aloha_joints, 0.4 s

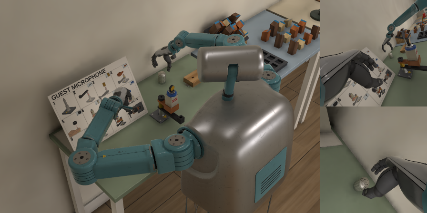R joints 95 33 -103 51 95 -40 3, 708 -292 103, 0 0 -100, 97 25 0, 62, tips 15 9 125, 24 86 125, 6 85 125. L joints 89 58 -84 119 71 -31 34, 507 98 223, 9 -45 -89, -75 56 -36, 37, tips 15 -20 125, 24 -73 125, 6 -73 125. Torso joints 266. Base. Camera -507 873 1379, 53 -50 -68, -69 -72 0
[1.556, 1.017, -1.464, 2.078, 1.238, -0.541, 0.598, 0.39, 0.015, -0.020, 0.125, 0.024, -0.073, 0.125, 0.006, -0.073, 0.125, 1.664, 0.584, -1.795, 0.886, 1.655, -0.691, 0.061, 0.64, 0.015, 0.009, 0.125, 0.024, 0.086, 0.125, 0.006, 0.085, 0.125, 0.266, 0.000, 0.000, 0.000]

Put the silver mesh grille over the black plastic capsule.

[1.556, 1.017, -1.464, 2.078, 1.238, -0.542, 0.598, 0.38, 0.015, -0.020, 0.125, 0.023, -0.072, 0.125, 0.006, -0.073, 0.125, 1.560, 0.532, -1.751, 0.773, 1.674, -0.625, -0.033, 0.65, 0.015, 0.008, 0.125, 0.024, 0.086, 0.125, 0.006, 0.085, 0.125, 0.266, 0.000, 0.000, 0.000]
